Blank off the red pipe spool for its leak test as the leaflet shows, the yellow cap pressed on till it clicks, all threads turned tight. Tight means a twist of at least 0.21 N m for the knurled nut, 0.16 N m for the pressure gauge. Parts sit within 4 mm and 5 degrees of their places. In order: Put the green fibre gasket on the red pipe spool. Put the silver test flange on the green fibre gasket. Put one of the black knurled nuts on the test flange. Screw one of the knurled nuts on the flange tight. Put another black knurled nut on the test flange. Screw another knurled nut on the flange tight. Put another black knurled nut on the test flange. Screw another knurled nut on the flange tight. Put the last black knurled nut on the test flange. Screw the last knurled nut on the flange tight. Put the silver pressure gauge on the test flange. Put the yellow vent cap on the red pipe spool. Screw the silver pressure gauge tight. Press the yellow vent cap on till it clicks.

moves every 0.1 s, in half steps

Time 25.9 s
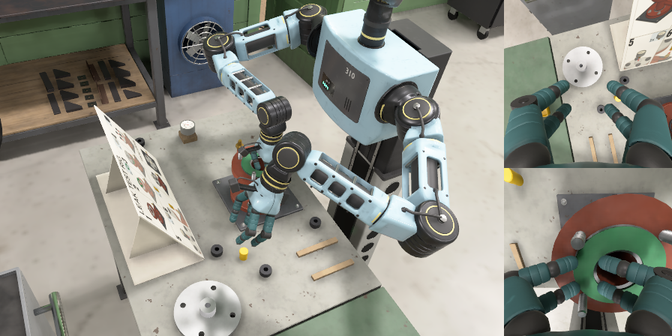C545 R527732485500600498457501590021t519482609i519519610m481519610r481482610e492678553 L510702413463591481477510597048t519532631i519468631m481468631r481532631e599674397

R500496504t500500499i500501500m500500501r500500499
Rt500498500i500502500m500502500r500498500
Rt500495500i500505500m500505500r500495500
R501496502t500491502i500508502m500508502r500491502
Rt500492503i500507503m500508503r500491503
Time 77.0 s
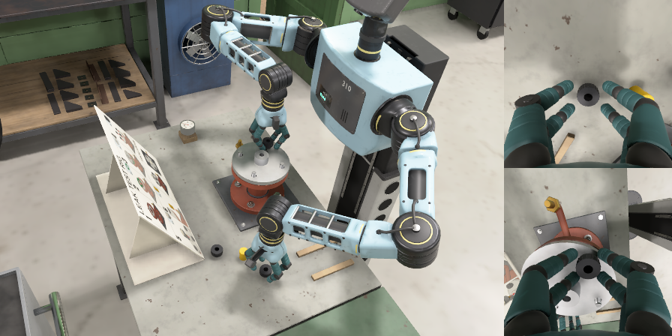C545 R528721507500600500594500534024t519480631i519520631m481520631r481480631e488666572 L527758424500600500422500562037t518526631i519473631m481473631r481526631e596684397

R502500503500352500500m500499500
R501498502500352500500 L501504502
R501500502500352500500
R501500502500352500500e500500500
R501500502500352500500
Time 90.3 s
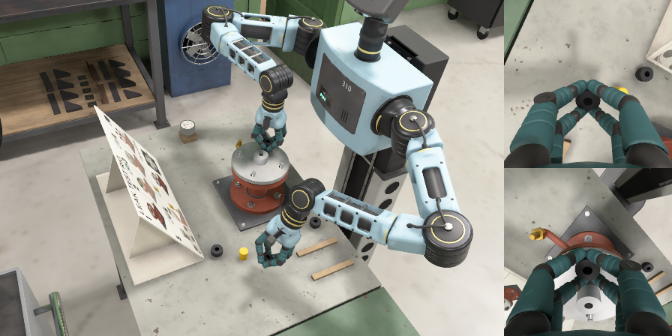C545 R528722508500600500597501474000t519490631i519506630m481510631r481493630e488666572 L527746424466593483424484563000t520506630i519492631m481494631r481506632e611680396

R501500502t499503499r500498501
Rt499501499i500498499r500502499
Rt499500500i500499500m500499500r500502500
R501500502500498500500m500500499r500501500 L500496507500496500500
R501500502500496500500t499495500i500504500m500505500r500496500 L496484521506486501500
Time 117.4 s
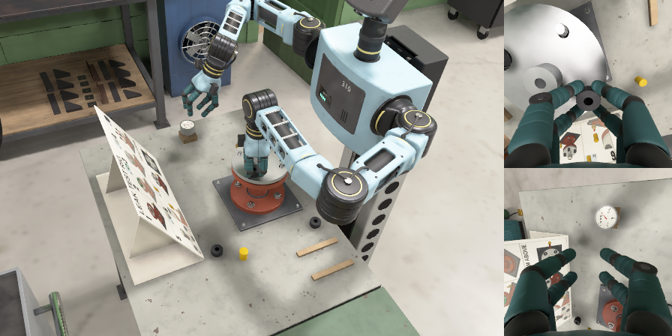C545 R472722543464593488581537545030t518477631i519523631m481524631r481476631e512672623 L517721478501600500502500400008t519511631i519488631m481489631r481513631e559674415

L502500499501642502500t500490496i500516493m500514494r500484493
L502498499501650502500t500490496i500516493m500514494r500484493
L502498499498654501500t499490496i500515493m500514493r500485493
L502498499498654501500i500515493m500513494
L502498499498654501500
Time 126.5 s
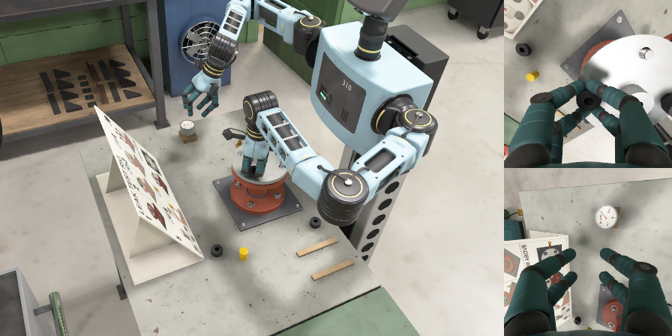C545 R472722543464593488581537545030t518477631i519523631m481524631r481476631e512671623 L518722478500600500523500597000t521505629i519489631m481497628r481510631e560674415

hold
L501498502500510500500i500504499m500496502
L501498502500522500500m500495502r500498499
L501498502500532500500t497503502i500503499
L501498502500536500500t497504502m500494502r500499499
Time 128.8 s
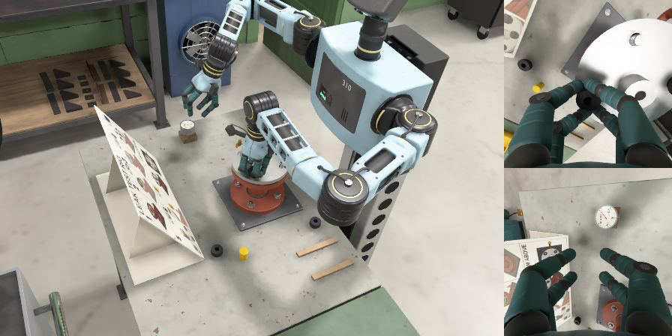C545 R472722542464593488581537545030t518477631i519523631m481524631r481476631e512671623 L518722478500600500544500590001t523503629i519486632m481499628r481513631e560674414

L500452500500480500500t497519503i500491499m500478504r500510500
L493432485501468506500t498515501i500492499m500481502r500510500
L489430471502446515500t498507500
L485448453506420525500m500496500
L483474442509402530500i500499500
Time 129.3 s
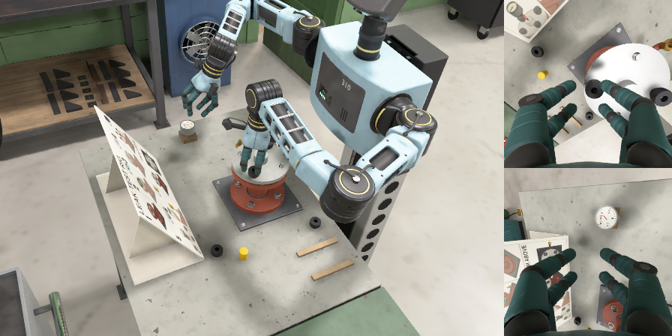C545 R472722543464593488581537545030t518477631i519523631m481524631r481476631e512671623 L516711475493600500515501599031t519524631i519477631m481476631r481523631e562669412

L481500439514392534500
L481514442518388533500
L482522448523388533500
L484526451528388530500
L485530456532388525500
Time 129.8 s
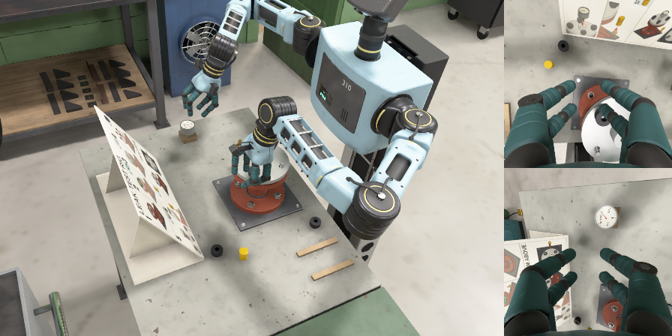C545 R472722543464593488581537545030t518477631i519523631m481524631r481476631e513671623 L511713464473596499449486585032t519524631i519476631m481476631r481524631e573672404

L486532457535388523500
L488534461538388516500
L486536462539388514500
L487538463540388508500
L486540466541388505500e510528501
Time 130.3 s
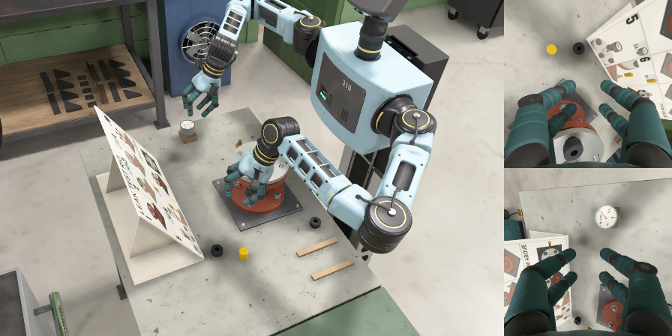C545 R472722542464593488581537545030t518477631i519523631m481524631r481476631e512671623 L507720455461592496408462510032t519524631i519476631m481476631r481524631e580679401

L487540468542388503500e507524500
L487542468542388503500
L489546467542388503500
L490548469541388505500
L490552469540388508500
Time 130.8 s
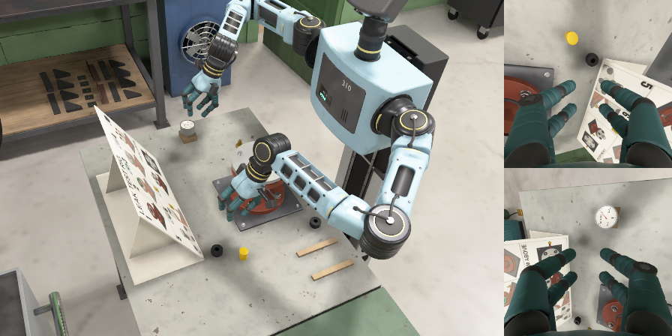C545 R472722542464593488581537545030t518477631i519523631m481524631r481476631e512671623 L504729448464593494433469433032t519524631i519476631m481476631r481524631e582686402

L488556470540390511500
L488560470539394514500
L489562471537402515500
L494556475530420514500
L496546482523442511500
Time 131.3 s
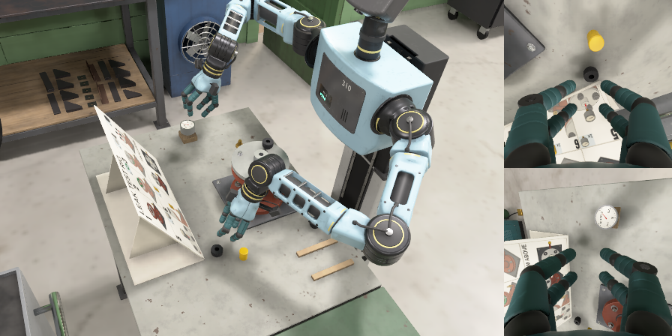C545 R472722542464593488581537545030t518477631i519523631m481524631r481476631e512671623 L501741442461592492498490401032t519524631i519476631m481476631r481524631e585694403

L500528488514466508500
L501514494
hold
hold
hold
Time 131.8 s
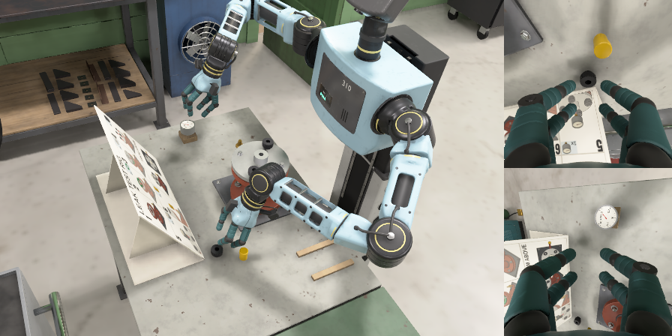C545 R472722542464593488581537545030t518477631i519523631m481524631r481476631e512671623 L501745441460591491513497401032t519524631i519476631m481476631r481524631e587697403

hold
hold
L501498502
hold
hold
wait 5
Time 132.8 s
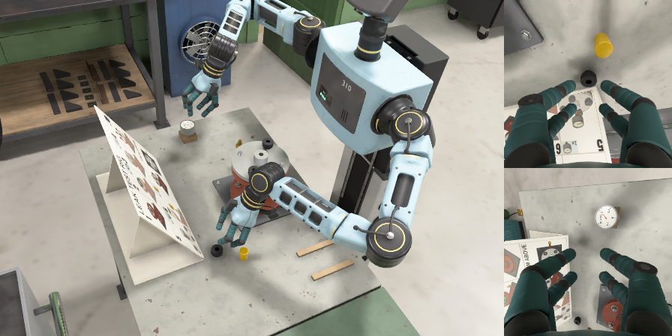C545 R472722542464593488581537545030t518477631i519523631m481524631r481476631e512671623 L501745441460591492513496401032t519524631i519476631m481476631r481524631e587697403

hold
hold
hold
hold
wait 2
L492508498503500489500t500503500i500497500m500497500r500503500
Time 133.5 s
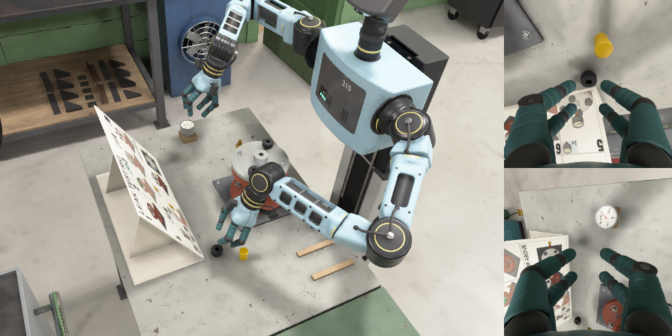C545 R472722542464593488581537545030t518477631i519523631m481524631r481476631e512671623 L501745441460591492513496401032t519524631i519476631m481476631r481524631e587697403

L483518496504500476500
L474528492508500460500
L470532493511500449500m500499500
L471540494512500446500
L476548496509500450500
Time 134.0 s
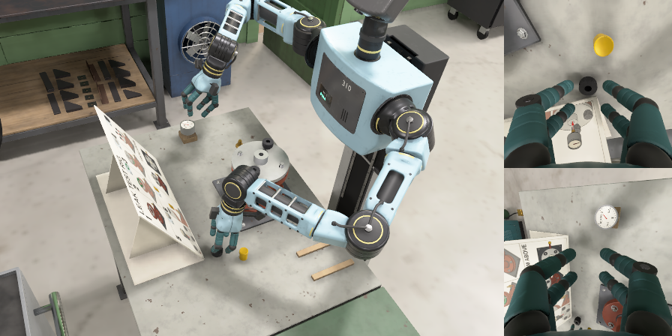C545 R472722542464593488581537545030t518477631i519523631m481524631r481476631e512671623 L497750440481598496512498401037t519527631i519474631m481473631r481527632e574697410

L487552498507500465500
L496548500
L502534499
hold
hold
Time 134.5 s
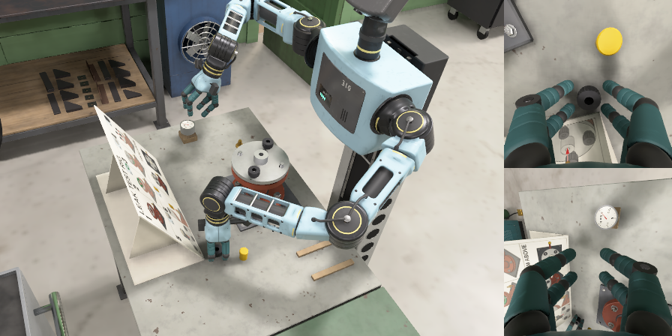C545 R472722543464593488581537545030t518477631i519523631m481524631r481476631e513671623 L495760439501600500512500401037t519527631i519474631m481473631r481527632e567699416

hold
hold
hold
hold
hold
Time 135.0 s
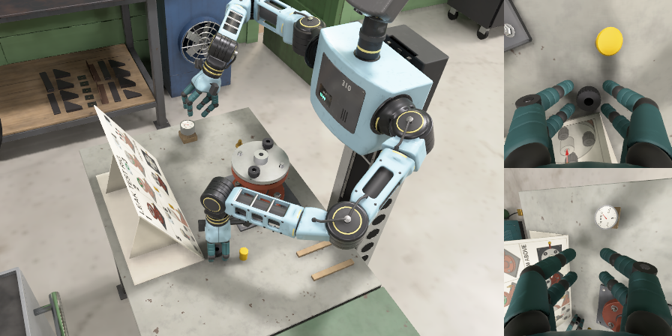C545 R472722543464593488581537545030t518477631i519523631m481524631r481476631e513671623 L495760439500600500512500401037t519527631i519474631m481473631r481527632e567699416

hold
hold
hold
hold
hold
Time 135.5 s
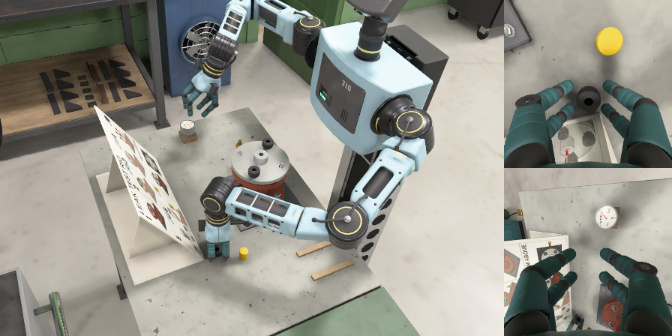C545 R472722543464593488581537545030t518477631i519523631m481524631r481476631e513671623 L495760439500600500512500401037t519527631i519474631m481473631r481527632e567699416

hold
hold
Lt500498500i500501500m500502500r500498500
Lt500494500i500505500m500505500r500494500
Lm500505500
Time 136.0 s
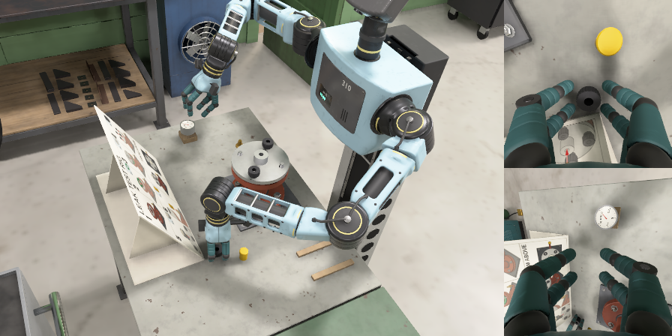C545 R472722543464593488581537545030t518477631i519523631m481524631r481476631e513671623 L495760439500600500512500401034t519525631i519475631m481475631r481525631e567699416

Lt500494500i500505500m500505500r500494500
Lt500494500i500505500m500505500r500494500
Lt500494500i500505500m500505500r500494500
Lt500494500i500505500m500505500r500494500
Lt500494500i500505500m500505500r500494500
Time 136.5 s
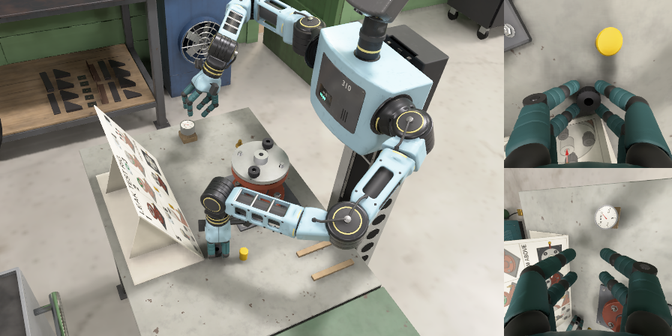C545 R472722543464593488581537545030t518477631i519523631m481524631r481476631e513671623 L495760439500600500512500401017t519515631i519482631m481482631r481516631e567699416

Lt500494500i500505500m500505500r500494500
Lt500494500i500505500m500505500r500494500
Lt500494500i500505500m500505500r500494500
Lt500500499i500505500m500501500r500499500
Lt500496498i500504498m500505498r500494497
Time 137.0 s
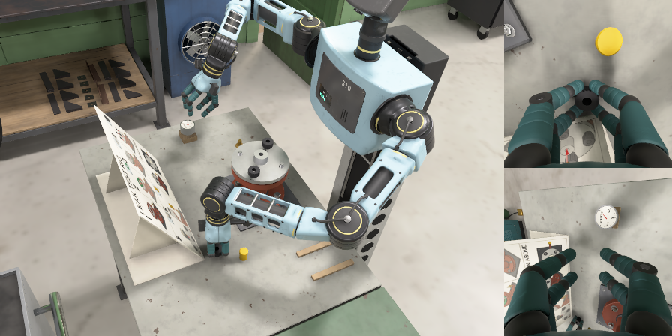C545 R472722543464593488581537545030t518477631i519523631m481524631r481476631e513671623 L495760439500600500512500401006t519509632i519487632m481486632r481511632e567699416

Lt500492496i500511495m500512495r500487494
Lt500487495i500516492m500518492r500481491
L503492501t499488495i500517492m500519491r500481491
L503482501
L503468501499500506500t499493496
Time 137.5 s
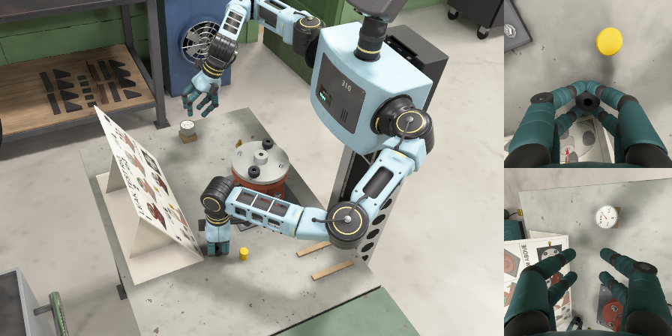C545 R472722542464593488581537545030t518477631i519523631m481524631r481476631e513671623 L495759440500600500512500401000t519504629i519491630m481488631r481510631e567699416

L503454501497500514500r500482491
L504450500495500526500
L504454500492500540500e549486461
L506462499489502547500
L507466500488502550500
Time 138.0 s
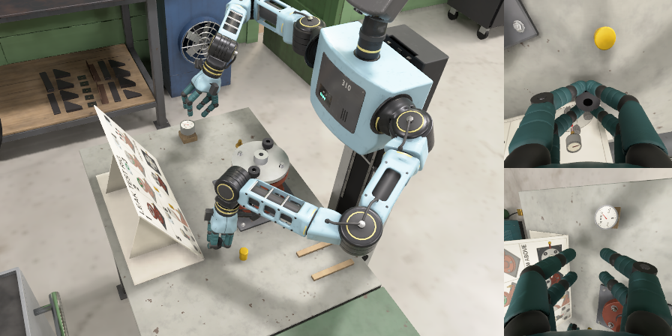C545 R472722543464593488581537545030t518477631i519523631m481524631r481476631e513671623 L494751439481598495512497401000t519503629i519491630m481489631r481510631e574696409

L508470502491500543500
L507474503493500535500
L504482502497500523500
hold
hold
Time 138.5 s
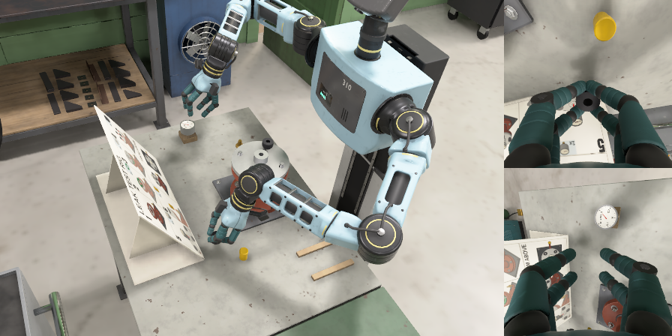C545 R472722542464593488581537545030t518477631i519523631m481524631r481476631e512671623 L495746440459591491513496401000t519503629i519491630m481489631r481510631e583696405

hold
L504496500
L517486501499502498500
L532474506
L554456516499506494500
L571444524498508492500
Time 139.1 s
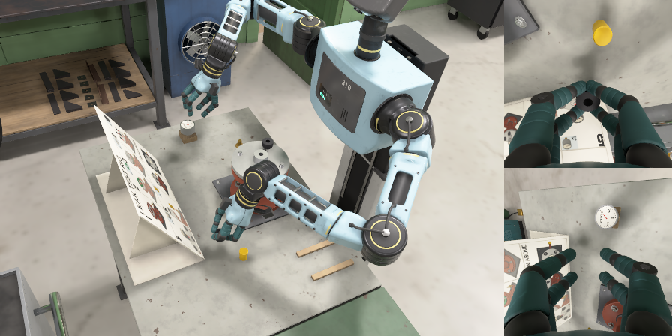C545 R472722542464593488581537545030t518477631i519523631m481524631r481476631e512671623 L498743440460591491512495401000t519503629i519491630m481489631r481510631e585695404

L584434538498512492500
L589430549499514494500
L589430561500516496500
L587432569502518496500e508476490
L580434577503520489500e482476497
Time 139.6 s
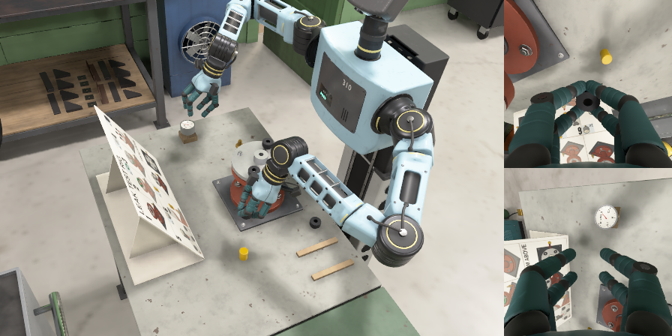C545 R472722542464593488581537545030t518477631i519523631m481524631r481476631e512671623 L515729450462592494502494400000t519503629i519491630m481489631r481510631e590690400

L575436583504520479500
L570442588503520467500
L566446593502520461500e407472531
L562450601501520460500e394448541
L558454605498518459500e389422549
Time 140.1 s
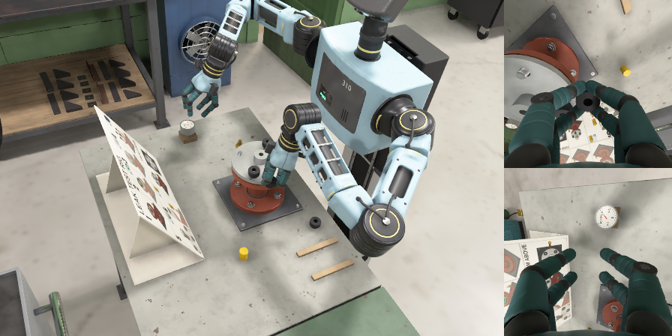C545 R472722542464593488581537545030t518477631i519523631m481524631r481476631e512671623 L530717468480598500487497401000t519504629i519491630m481489631r481509631e576685404

L550464608499514463500e395416558
L540478604497512469500e407418562
L526502578499508479500e435450551
L514520550e463482532
L506524522501502494500e485502514
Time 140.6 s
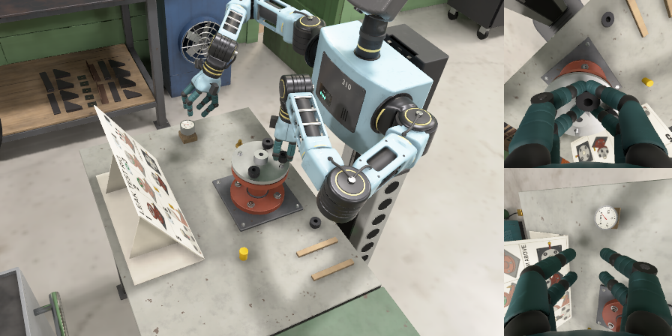C545 R472723543464593488581537545030t518477631i519523631m481524631r481476631e512671623 L537715487499600499479499402000t519504629i519491630m481489631r481509631e559672415

L504516507
hold
L503502501
hold
hold
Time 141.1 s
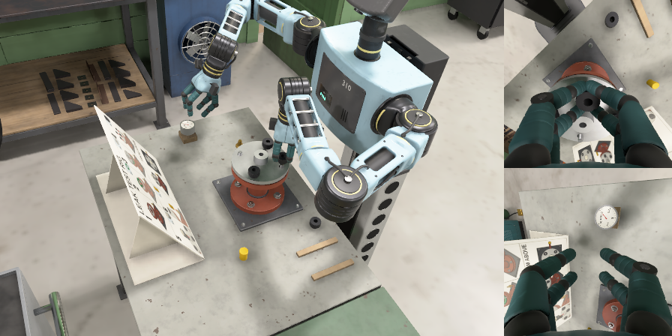C545 R472722543464593488581537545030t518477631i519523631m481524631r481476631e512671623 L537717488500600500479499402000t519504629i519491630m481489631r481509631e559672415

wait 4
L503500498
hold
hold
L503498498
hold
hold
L504500500500496500500
L504500500500492500500
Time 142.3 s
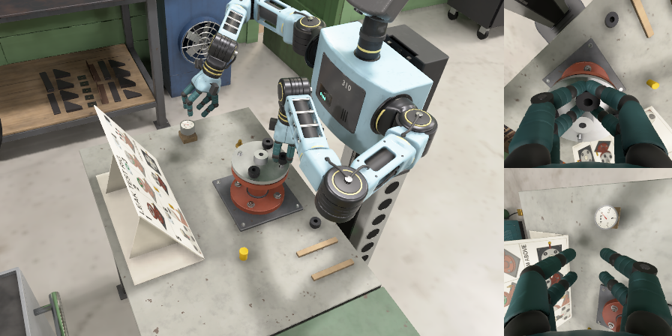C545 R472722543464593488581537545030t518477631i519523631m481524631r481476631e512671623 L537717488500600500479500402000t519504629i519491630m481489631r481509631e559672415

L504502500500486500500
L502502499500482500500
L502504499500484500500
L502508499
L504512500
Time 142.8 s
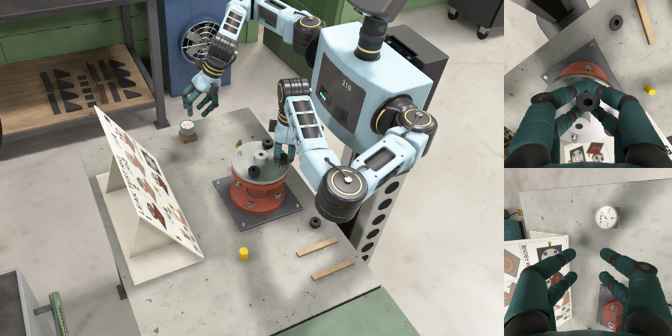C545 R472722543464593488581537545030t518477631i519523631m481524631r481476631e512671623 L537718488500600499489500401000t519504629i519491630m481489631r481509631e559673415

L504514500
L504514500
L503512498
L503510498
hold
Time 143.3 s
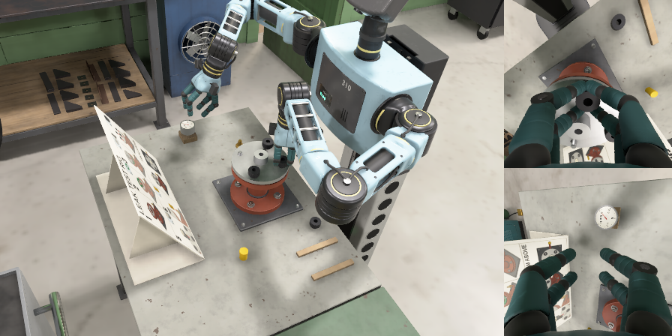C545 R472722543464593488581537545030t518477631i519523631m481524631r481476631e512671623 L537720488500600500489500401000t520504629i519491630m481489631r481509631e559674415

L503498498
hold
hold
hold
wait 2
L503500498500522500500
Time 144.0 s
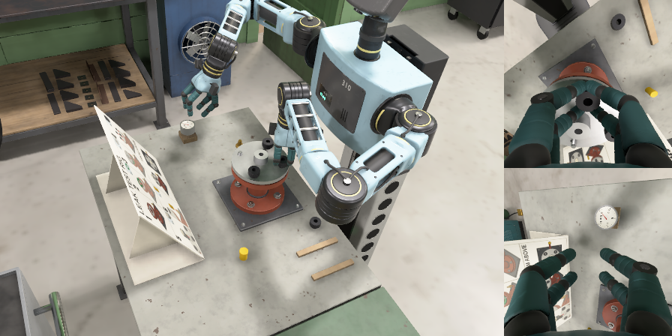C545 R472722543464593488581537545030t518477631i519523631m481524631r481476631e512671623 L537720488500600500489500401000t520503629i519491630m481489630r481509631e559674415

L503500498500548500500t499496498i500510496m500513495r500487494
L503500498500588500500t499502501i500504499m500506498r500494498
L503500498499620498500t499506502i500499501m500502500r500500499
L503500498499640498500t499506502i500499501m500502500r500501500
L502500499499650498500t499506502r500499500
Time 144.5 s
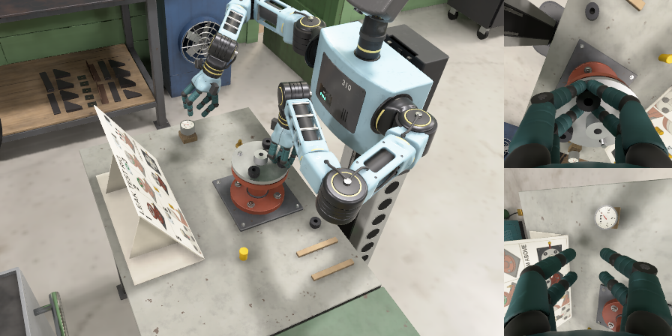C545 R472722543464593488581537545030t518477631i519523631m481524631r481476631e512671623 L538720488500600500435500424000t519506630i519490631m481488631r481512631e559674415

L502502499500652500500t499506502
L502502499500654500500m500503500
L502502499500652500500t498505501r500497499
L502502499500652500500
L502502499500652500500t498504501m500504499
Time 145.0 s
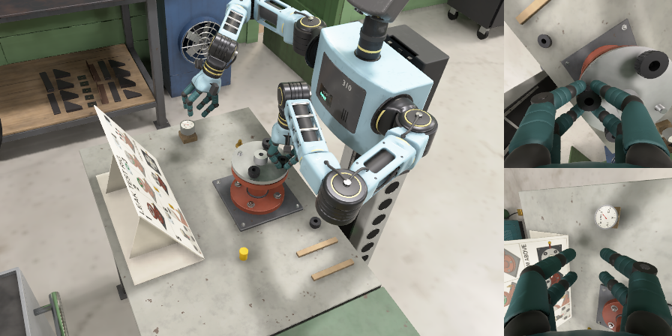C545 R472722542464593488581537545030t518477631i519523631m481524631r481476631e512671623 L538720488500600500400500510005t519510631i519490631m481488632r481511632e559675415

L502500499500654500500r500497499
L503500501500654500500r500497499
L503500501500654500500m500505498
L503500501500654500500t499501500r500496499
L503500501500652500500
